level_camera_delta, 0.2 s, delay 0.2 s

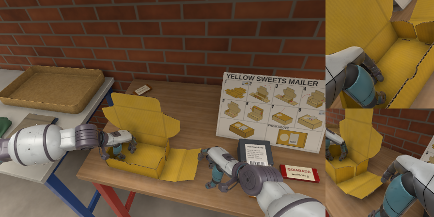R 67 741 410, -41 90 11, -15 -19 97, 57, tips 22 6 153, 22 111 155, 9 54 93. L -266 812 564, -1 100 1, -68 0 -74, 26, tips 19 -34 153, 29 -80 154, 6 -83 155. Base. Camera 835, -9 69 71, 99 12 0

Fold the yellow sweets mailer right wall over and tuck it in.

R505501486478522517491t500507500i500493500m500501499 L498521499500500500501t503500501i500497501m500499500 B500500500
